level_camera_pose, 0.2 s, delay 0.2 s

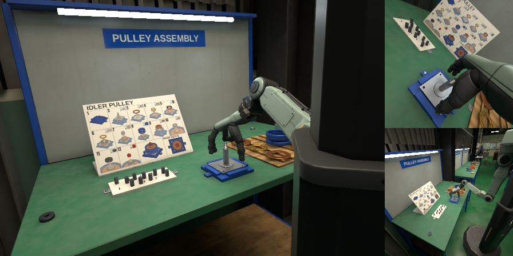R 104 291 788, -4 100 4, -75 -5 66, 103, tips 19 -5 149, 31 117 150, 8 117 150, -13 48 80. Base. Camera 352, -2 23 97, 100 7 0
R526573447496600504425495566103t500500500i500500500m500500500r500500500 B500500500

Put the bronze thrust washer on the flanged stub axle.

R526566447496600504426495567104t500499500m500501500r500500499
